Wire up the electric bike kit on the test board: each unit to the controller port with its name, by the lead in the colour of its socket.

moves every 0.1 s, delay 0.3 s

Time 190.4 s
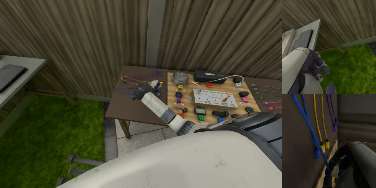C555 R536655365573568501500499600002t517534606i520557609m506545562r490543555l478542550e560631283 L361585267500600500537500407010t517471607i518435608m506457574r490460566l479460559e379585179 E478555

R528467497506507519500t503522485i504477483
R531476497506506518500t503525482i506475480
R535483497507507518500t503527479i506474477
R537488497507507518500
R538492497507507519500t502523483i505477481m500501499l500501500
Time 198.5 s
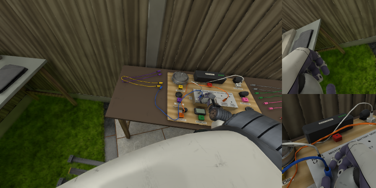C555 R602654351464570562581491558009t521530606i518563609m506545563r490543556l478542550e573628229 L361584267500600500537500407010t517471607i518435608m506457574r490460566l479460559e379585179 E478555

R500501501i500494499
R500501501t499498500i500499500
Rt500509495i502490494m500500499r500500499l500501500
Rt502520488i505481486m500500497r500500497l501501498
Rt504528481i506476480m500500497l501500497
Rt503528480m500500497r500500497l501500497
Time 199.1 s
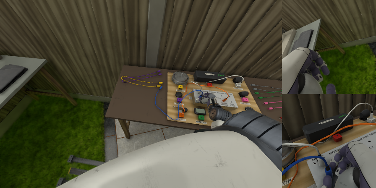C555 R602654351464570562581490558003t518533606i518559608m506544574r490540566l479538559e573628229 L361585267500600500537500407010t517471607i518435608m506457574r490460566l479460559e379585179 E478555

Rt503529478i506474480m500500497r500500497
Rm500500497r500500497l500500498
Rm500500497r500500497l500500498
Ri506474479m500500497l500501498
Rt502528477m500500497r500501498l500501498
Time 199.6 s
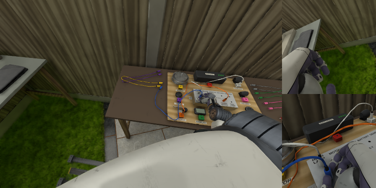C555 R602654351464570562581491558001t519534607i519557607m506544570r490540561l479539556e573628229 L361585267500600500537500407010t517471607i518435608m506457574r490460566l479460559e379585179 E478555

hold
Rm500500497r500501498l500501498
hold
R501501501500496500500e519493496
R501501501501489499500m500501499r500502499l500501499e551477489
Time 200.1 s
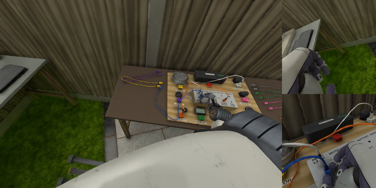C555 R602654351464570562581491558001t520535607i519558608m506544565r490541558l479540552e573628229 L361585267500600500537500407010t517471607i518435608m506457574r490460566l479460559e379585179 E478555

R501501501501482499500
R501501501501479500500
R501502501500486500500t501526479i506476482
R500505500501499499500t501528476i506474480r499501500
R499507499501509499500
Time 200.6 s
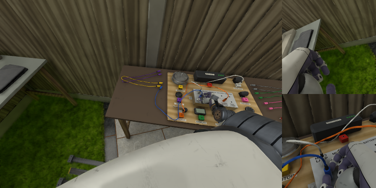C555 R602654351455569556570489570001t520535607i519557608m506545562r490543556l478542550e589620226 L361585267500600500537500407010t517471607i518435608m506457574r490460566l479460559e379585179 E478555

R499508499500513499500
R500509498499514500500
R500509498499515501500
R499509498499513501500
R499509498
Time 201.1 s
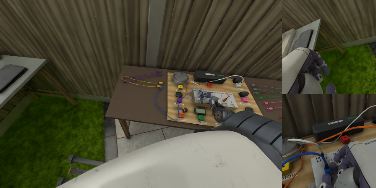C555 R602654351458569559572487568000t522536607i519557607m506545562r490543556l478542550e592619226 L361585267500600500537500407010t517471607i518435608m506457574r490460566l479460559e380585179 E478555

hold
hold
R500508496502501497500
R499507495504501494500
R499506495504501494500
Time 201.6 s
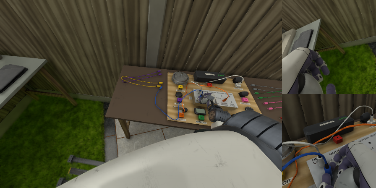C555 R602654352466569564580486558000t522536606i519557607m506545562r490543556l478542550e575627227 L361585267500600500537500407010t517471607i518435608m506457574r490460566l479460559e380585179 E478555

R500505496502501497500
hold
hold
hold
hold
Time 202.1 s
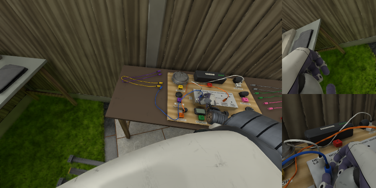C555 R602654351471568568579477557000t523536606i519558608m506545562r490543556l478542550e572627225 L361585267500600500537500407010t517471607i518435608m506457574r490460566l479460559e379585179 E478555

hold
R502504498500493499500
R503504498500485499500t498526478i506473479
R503504498500480499500
R503505498500482500500
R503507497500492500500
R502510497500504499500
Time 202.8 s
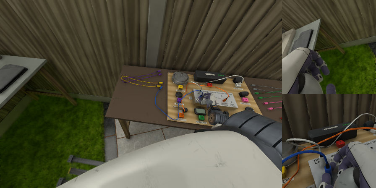C555 R602654351466568565573475564000t523536606i518558608m506545562r490543556l478542550e584622223 L361585267500600500537500407010t517471607i518435608m506457574r490460566l479460559e380585179 E478555

R500512496500512499500
R500513496499514500500
R500514496498515501500
R500514496498515501500t499526479i506473478
R500515496498510501500
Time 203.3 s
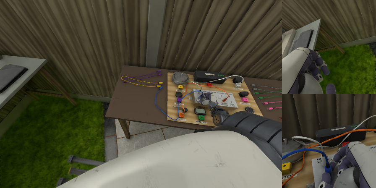C555 R602654351462567564567473569000t523537606i519558608m506545562r490543556l478542550e593617223 L361585267500600500537500407010t517471607i518435608m506457574r490460566l479460559e380585180 E478555

hold
R501514496498502502500
hold
hold
hold
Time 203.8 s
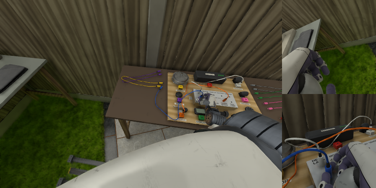C555 R603655351474567569577472557000t524537606i519558607m506545562r490543556l478542551e572627226 L362585267500600500537500407010t517471607i518435608m506457574r490460566l479460559e380585179 E478555

R501513497500494502500
R501513497500486501500
R502513497500481501500
R502513498500482501500
R502513497500491501500
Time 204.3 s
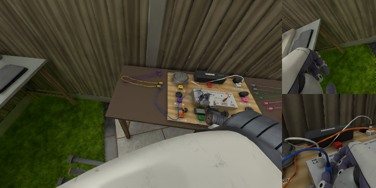C555 R603655351472567569576472559000t525538606i519558607m506545562r490543556l479542550e574626225 L362585267500600500537500407010t517471607i518435608m506457574r490460566l479460559e380585179 E478555

R501513497500503501500
R500513496500511501500
R499514496500514502500
R499514496499515502500
R499514496499515503500
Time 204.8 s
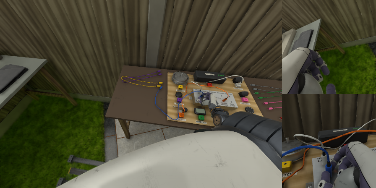C555 R602655351462567564563469571000t525539605i519559607m506545562r490543556l479542550e597614223 L361585267500600500537500407010t517471607i518435608m506457574r490460566l479460559e380585180 E478555

R499514496499511503500
hold
hold
hold
R501514497499494502500
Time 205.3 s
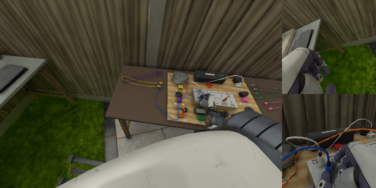C555 R603655351476566571576467556000t525539605i518559607m506545562r490544556l479542550e570627225 L362585267500600500537500407010t517471607i518435608m506457574r490460566l479460559e380585179 E478555

R501514498500486502500
R502513498500480502500
R502514498499482502500
R501514497499492502500
R500514497499504502500
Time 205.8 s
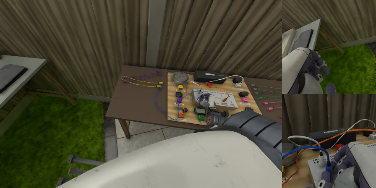C555 R603655351471566569571466562000t525539605i518559607m506545562r490543556l479542550e581623224 L362585267500600500537500407010t517471607i518435608m506457574r490460566l479460559e380585180 E478555

R499515497500511502500
R499515496499514502500
R499515496499515503500
R498516496499514503500
R498516496499510503500
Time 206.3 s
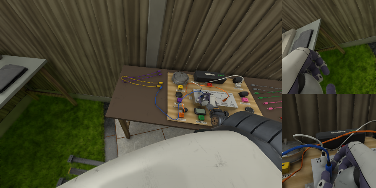C555 R603655351466566567565465567000t526539605i518559607m506545562r490544556l479542550e591618223 L362585267500600500537500407010t517471607i518435608m506457574r490460566l479460559e380585180 E478555

hold
hold
hold
R500509497t497513491i503484491
R500504498t499500500i500499500
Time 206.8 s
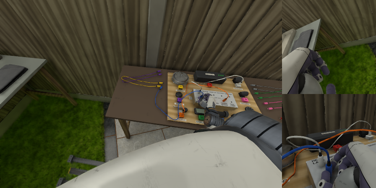C555 R603655351478566572575465556000t526539605i518559607m506545562r490544556l479542550e568628225 L362585267500600500537500407010t517471607i518435608m506457574r490460566l479460559e380585180 E478555

R501501499t500498500i500502500
R501500501t500496500i499504500
R501496502
R500492502i500502500
R500492502i500499500
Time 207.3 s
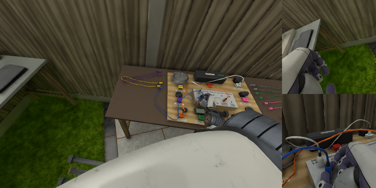C555 R602655350477567571576467556001t526537606i518560607m506545562r490544556l478542550e567628225 L361585267500600500537500407010t517471607i518435608m506457574r490460566l479460559e379585179 E478555

Ri500499500
hold
hold
Rt492504501i501496501m500499512r500497510l501497509
R500500501
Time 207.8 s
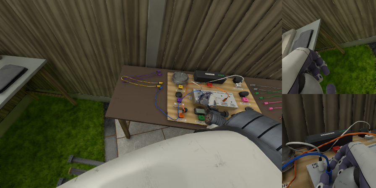C555 R602652351477566571577467555005t526534606i518562607m506545562r490544556l478542550e566628226 L361584267500600500537500407010t517471607i518435608m506457574r490460566l479460559e379585179 E478555

Rt494498500i501495500
Rt498504497i501495497m500500502r500500501
Rt501517489i503485489m500500498r500500498l500501499
Rt503527481i505478483m500500497r500500497l501500497
Rt502528479i505477482m500500497r500500497l501500497
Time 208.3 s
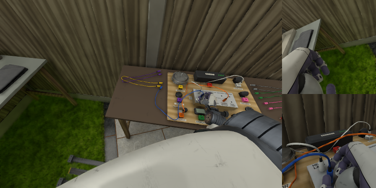C555 R602652351477566572577467555003t520533607i519559608m506544574r490540566l479539559e566628226 L361585267500600500537500407010t517471607i518435608m506457574r490460566l479460559e379585179 E478555

Rt502527480i506477483m500500497r500500497l501500498
Rt501526482m500500497r500500497l500500498
Rt500522484i505479484m500500497r500500497l500500498
Rt500523483i505478483l500501498
Rt500523481i506477481m500500497r500501497l500501498
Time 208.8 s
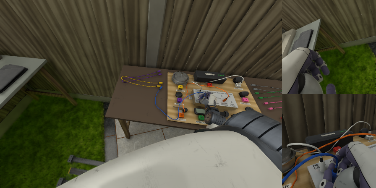C555 R602652352477566572577467555000t523543603i519553605m506544567r490540562l479539556e566629226 L361585267500600500537500407010t517471607i518435608m506457574r490460566l479460559e379585179 E478555

Rt500524480i506476480m500501498l500501498
R501501501500496499500t500525479m500501498r500501498l500501498
R501500501501489499500t501525479i506476479r500501498
R502500501501482498500t501525478i507475478l500501499
R502501500501479499500r500501499
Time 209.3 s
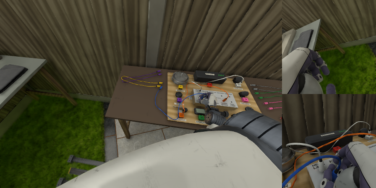C555 R602652351477566572577467555000t522544605i519552607m506545564r490541558l478541552e566628226 L361585267500600500537500407010t517471607i518435608m506457574r490460566l479460559e379585179 E478555

R501503500501486500500r500501499
R500506499501498500500
R498507499501508499500
R498507499501513499500
R498508499500514499500
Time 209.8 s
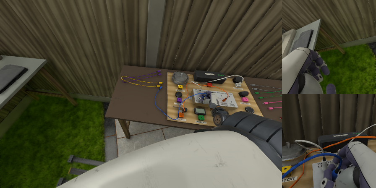C555 R602652352461565565561465571000t522544605i519553607m506545563r490543556l478542551e597613223 L361584267499600500537500407010t517471607i518435608m506457574r490460566l479460559e379585179 E478555

R499509499499515500500e434527509
R499509500499512500500e449518509
Re472509506
hold
hold
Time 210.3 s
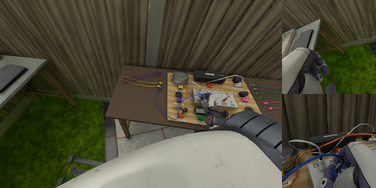C555 R603653351477565573574463556000t523545605i519553607m506546562r490543556l478542551e573626224 L361585267500600500537500407010t517471607i518435608m506457574r490460566l479460559e379585180 E478555

hold
hold
hold
hold
hold
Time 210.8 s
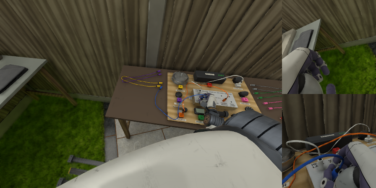C555 R603653352479565574575463554000t523545605i519553607m506546561r490543556l478542551e567628226 L361585267500600500537500407010t517471607i518435608m506457574r490460566l479460559e380585180 E478555

hold
hold
hold
hold
hold
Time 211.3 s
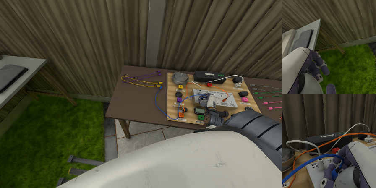C555 R603653352479565574575463554000t523545605i519553607m506546561r490543556l478542551e567628226 L361585267500600500537500407010t517471607i518435608m506457574r490460566l479460559e380585180 E478555

hold
hold
hold
hold
hold
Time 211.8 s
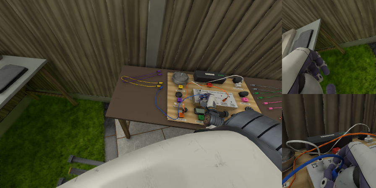C555 R603653352479565574575463554000t523545605i519553607m506546561r490543556l478542551e567628226 L361585267500600500537500407010t517471607i518435608m506457574r490460566l479460559e380585180 E478555

hold
hold
hold
hold
hold
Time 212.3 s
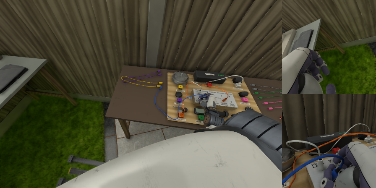C555 R603653352479565574576463554000t523545605i519553607m506546561r490543556l478542551e567628226 L361585267500600500537500407010t517471607i518435608m506457574r490460566l479460559e380585180 E478555

hold
hold
hold
hold
R501501501500500500500
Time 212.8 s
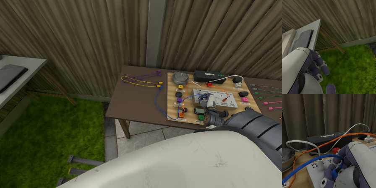C555 R603653352479565574576463554000t523545605i519553607m506546561r490543556l478542551e567628226 L361585267500600500537500407010t517471607i518435608m506457574r490460566l479460559e380585180 E478555

hold
hold
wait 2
R500500500
hold
hold
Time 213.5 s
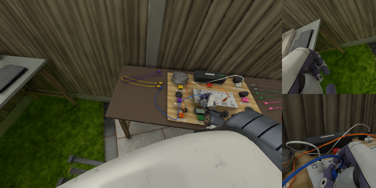C555 R603653351479564574576463554000t523545605i519553607m506545562r490543556l478542551e566628225 L361585267500600500537500407010t517471607i518435608m506457574r490460566l479460559e379585179 E478555

Ri507474477
R500500500
hold
Rt501525477
hold
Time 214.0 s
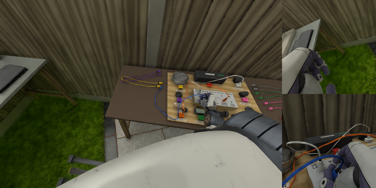C555 R603653351479565574576463554000t523545605i519553607m506545562r490543556l478542551e566628225 L361585267500600500537500407010t517471607i518435608m506457574r490460566l479460559e379585179 E478555

hold
Rt501523479i506476479m500500501r500500501
Rt498512489i503486489m500500502r500498502l501499503
Rt496495498i500502498m500499506r500498506l501498507
Rt495488501i499509501m500498511l500498505
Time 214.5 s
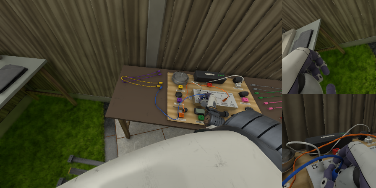C555 R603652351479565574576463554000t523545605i519553607m506545562r490543556l478542551e566628225 L361585267500600500537500407010t517471607i518435608m506457574r490460566l479460559e379585179 E478555

Rt495488501i498510501m500499511
Rm500500509r500500502l500500502
Rt497496500m500501505r500500502
Rt499501499i500498499m500500501r500500503l501500502
R500501500t501509496i502491495m500500497r500500501l501500500
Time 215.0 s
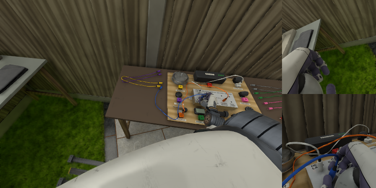C555 R603652351479565574576463554005t519533606i518561608m506544573r490541562l478539557e566628225 L361585267500600500537500407010t517471607i518435608m506457574r490460566l479460559e379585179 E478555

R499504500t502517492i503484491r500501498l501500498
R500505500499500501500t502517492m500500497r500500497e502500500
R501503500t499512494i501492496m500500497r500500497l501500497e504499499
R502500500t499509496i500493498m500500497r500500497e505498498
R502498500t498507497i500494499m500500497l500500498e503499499
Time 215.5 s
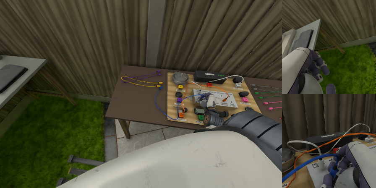C555 R602653351479564574576463554000t520536604i520556604m506544572r490541563l479540557e566628225 L361585267500600500537500407010t517471607i518435608m506457574r490460566l479460559e379585179 E478555

Rt498504498i500497499m500500497r500500497l500500498e502499499
Rt498502499i500498499m500500497l500500498
Rt498501499i500500499m500500497r500501497l500501498
Rt498500500i500501500m500500497
Rt498500500r499502500l500501499
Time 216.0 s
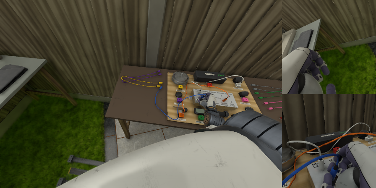C555 R602653351479565573576464554000t519537605i519556606m506544568r490541559l479540554e567628225 L361585267500600500537500407010t517471607i518435608m506457574r490460566l479460559e379585179 E478555

R500500500500500499500t498499500i500501501m500500501r499501502l500500501
R499500501496500496500m500499503r500500503l500500502e498502502
R499501502492500493500i500501500m500499504r500499503l501499503e497503505
R498501503489500490500t499501500i500499500m500499504r500499503l501499503
R498501503488500490500i500499500m500500503r500499503e497504509
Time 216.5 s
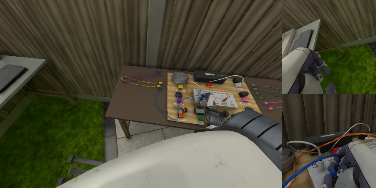C555 R602653351479565573576463554002t519535605i519558607m506544565r490542558l478541553e567628225 L361585267500600500537500407010t517471607i518435608m506457574r490460566l479460559e379585179 E478555

R498502502489500490500m500500502l500500502e502503508
R499502502489500491500m500500502r500500502
R500502502492500492500
R499501502495500495500t499500501m500500502r500500501l500500501
R499502501497500498500
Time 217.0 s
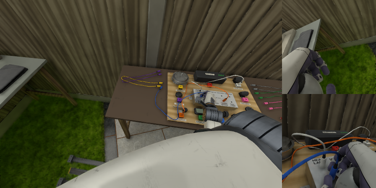C555 R602654352491580560570462561001t518535606i519559608m506543570r490541563l479540557e566629228 L361585267500600500537500407010t517471607i518435608m506457574r490460566l479460559e379585179 E478555

hold
hold
R501501501496500504500e511498502
R501501501492500508500e526495504
R501501501490500511500r500500501e538492505
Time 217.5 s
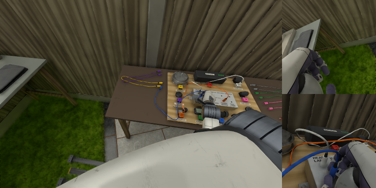C555 R602654352496584553567463564001t518535606i519559608m506543572r490541564l478540558e565630231 L361585267500600500537500407010t517471607i518435608m506457574r490460566l479460559e379585179 E478555

R501501500490500511500e540491505
R500500500494500507500
hold
hold
R500500500
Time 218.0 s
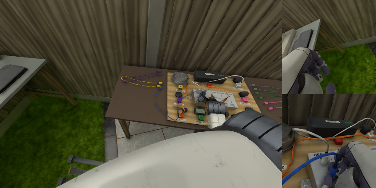C555 R601655352484589542571481567001t518534606i519559608m506543572r490541564l478540558e577628233 L361585267500600500537500407010t517471607i518435608m506457574r490460566l479460559e379585179 E478555

hold
hold
Rt500503498i500498499r500500499
Rt500505497i500496498m500500497r500500497l501500498
Rt501506497i501495498e505498499
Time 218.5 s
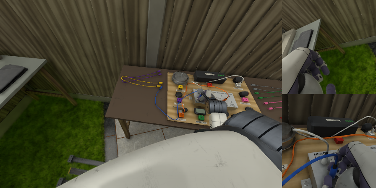C555 R601655352483589542572482568001t517534607i519558608m506543572r490541565l478540558e580627233 L361585267500600500537500407010t517471607i518435608m506457574r490460566l479460559e379585179 E478555

R500501500t501506497i501495497m500500497r500500497l501501498e509496498
R500502500500501500500t500506497i501495498m500500497r500500497l500501498e508496499
R500502500500503500500m500500497l500500498e504498500
R501502500500505500500m500500497r500501497l500500498e498501501
R501502499499507500500t500506498i501495498m500500497l500501498e492504503
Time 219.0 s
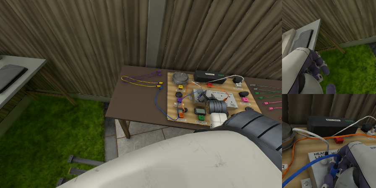C555 R601655352483589542572482567000t518536605i519557607m507543568r490541561l479540555e581627233 L361585267500600500537500407010t517471607i518435608m506457574r490460566l479460559e379585179 E478555

R500503499499509500500t500507497i501494497r500501498l500501498e489505504
R500502500500511500500t500508497i501493497m500501498r499501498l500501498e491505504
R501502500500511500500e492504505
R501502500500511500500m500501499r500501499e492505505
R501502500500508500500r500501499
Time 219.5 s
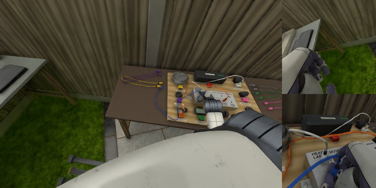C555 R601655352488590543579483559000t518538605i519556607m507544564r490542557l478541552e580627234 L361585267500600500537500407010t517471607i518435608m506457574r490460566l479460559e380585179 E478555

hold
hold
R501501499500501500500
hold
hold
